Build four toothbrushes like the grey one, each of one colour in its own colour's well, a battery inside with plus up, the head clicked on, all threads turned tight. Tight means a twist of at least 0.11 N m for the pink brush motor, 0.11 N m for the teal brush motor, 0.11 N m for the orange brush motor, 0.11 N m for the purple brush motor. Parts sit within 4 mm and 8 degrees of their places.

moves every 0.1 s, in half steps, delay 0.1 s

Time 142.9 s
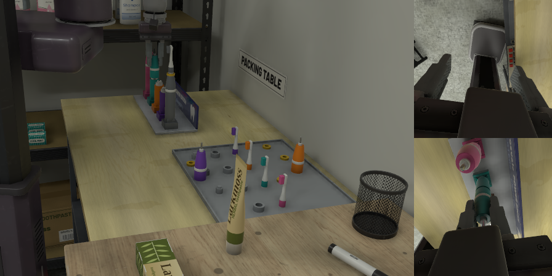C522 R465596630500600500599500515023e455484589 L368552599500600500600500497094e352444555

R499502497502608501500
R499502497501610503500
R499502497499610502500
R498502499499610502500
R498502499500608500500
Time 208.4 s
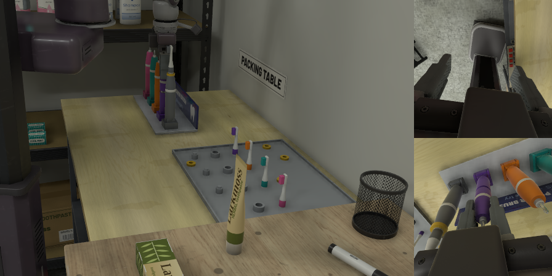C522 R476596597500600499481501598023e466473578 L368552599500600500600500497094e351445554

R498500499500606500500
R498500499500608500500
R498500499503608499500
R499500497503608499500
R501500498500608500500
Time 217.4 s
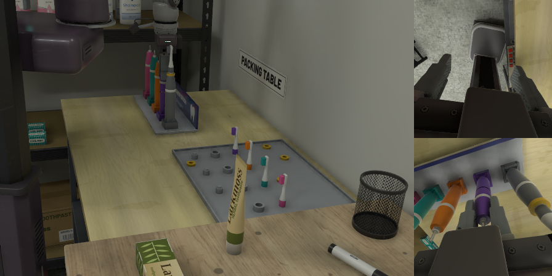C522 R476597597500600500513500401023e466474578 L368552599500600500600500497094e351445554

R499498494500612500500
R498498496499612502500
R499498497499614502500
R499498497497612501500
R498498496499612502500
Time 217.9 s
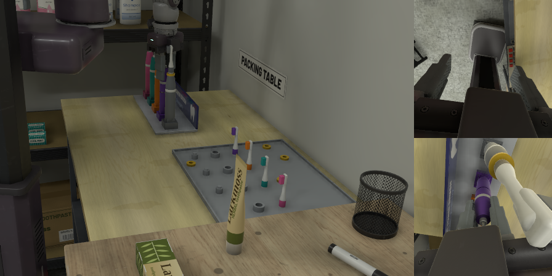C522 R476597597500600501420500440023e466474578 L368552599500600500600500497094e351445554

R498498496500612500500
R497498498500606500500
R497498498499566502500
R498498499499524502500
hold
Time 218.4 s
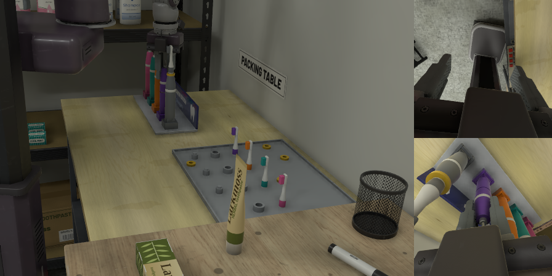C522 R476597597500600500403500522023e466474578 L368552599500600500600500497094e351445554

hold
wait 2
R498496496
R496496495
hold
hold
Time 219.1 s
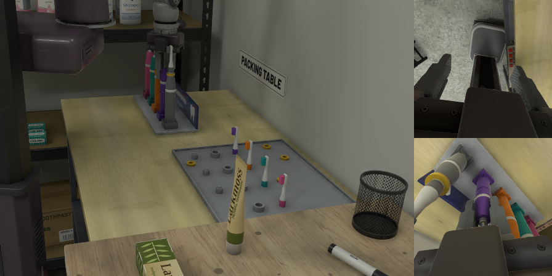C522 R476597597500600500404500526023e466474578 L368552599500600500600500497094e351445554

hold
R497498498500502500515
hold
hold
hold
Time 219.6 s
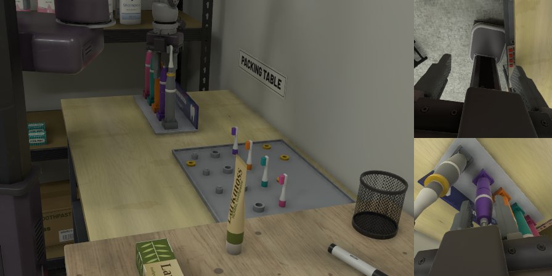C522 R476597597500600500404500527038e466474578 L368552599500600500600500497094e351445554

R499498497500474500500
R499498497500430500500
R499498497500400500500
R498498499500390500500
R498498499500388500500
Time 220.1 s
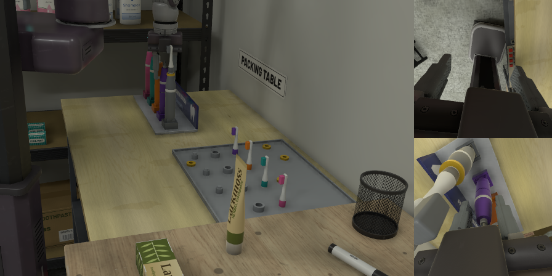C522 R476597597500600500401500484038e466474578 L368552599500600500600500497094e351445554

R498498499501388498500
R499498497501388498500
R499498497498388499500
R498498499498388499500
R498498499500388500500
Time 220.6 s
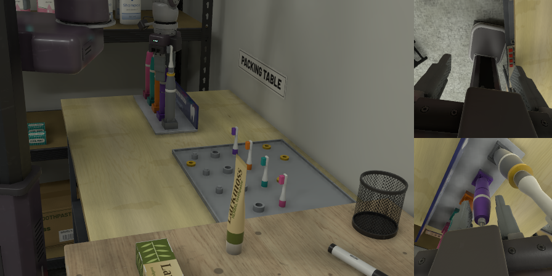C522 R476597597500600500464500407038e466474578 L368552599500600500600500497094e351445554

R499498497500388500500
R499498497500388500500
R499498497500388500500
R499498497500388500500
R497498498501388498500
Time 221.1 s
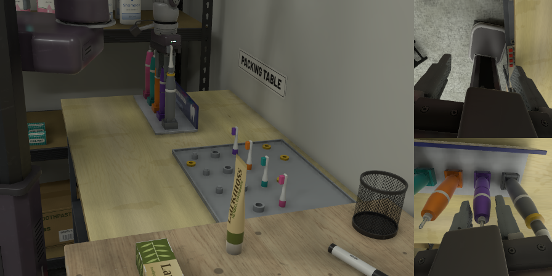C522 R476597597500600500554500416038e466474578 L368552599500600500600500497094e351445554

R497496498501388498500
R499496497500388500500
R499498497498390499500
R498500499499390497500
R498498499500388500500
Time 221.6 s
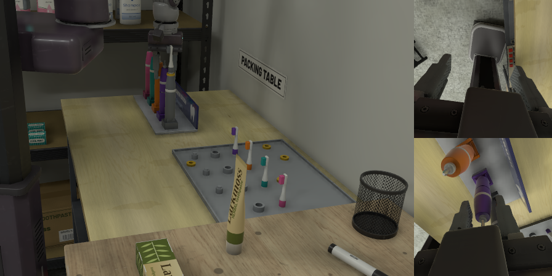C522 R476597597500600500600500504038e466474578 L368552599500600500600500497094e351445554

R498498496500388500500
R499498497501388498500
R499498497501388498500
R499498497500388500500
R498498499500388500500e503498507 Le500502500
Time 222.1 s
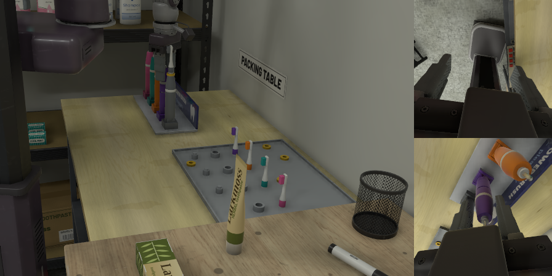C522 R476597597500600500538500593038e466474578 L368552599500600500600500497094e351445554

R498498499501388498500
R498498499501390498500
R498498496498388499500
R498498496498412499500
R499498497500458500500
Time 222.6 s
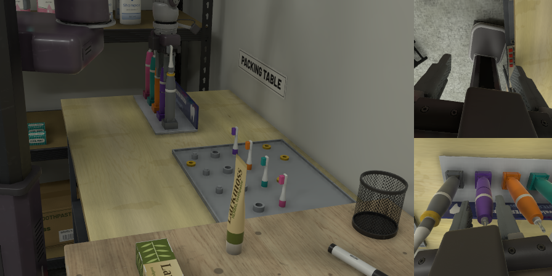C522 R476597597500600500439500579038e466474578 L368552599500600500600500497094e351445554

hold
hold
R498498499500500500462
hold
hold
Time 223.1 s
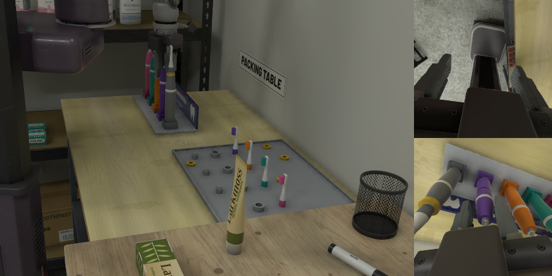C522 R476597597500600499425500566024e466474578 L368552599500600500600500497094e351445554

hold
R498498499503526499500
R498498499503570499500
R498498499502600501500
R498498499502610501500
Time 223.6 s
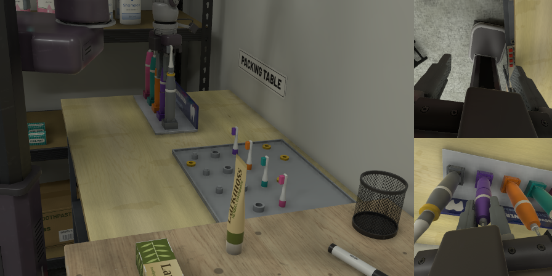C522 R476597597500600499443501582023e466474578 L368552599500600500600500497094e351445554

R498498499502612501500
R498498499500612500500
R498498499500612500500
R498498499501614498500
R499498497501612498500
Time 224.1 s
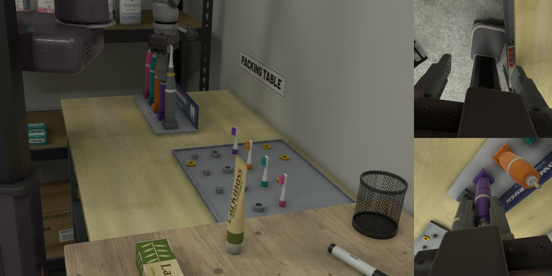C522 R476597597499600499531501595023e466474578 L368552599500600500600500497094e351445554

R501498498500610500500
R501498498500612500500
R499498497501612498500
R499498497501612498500
R501498498500612500500
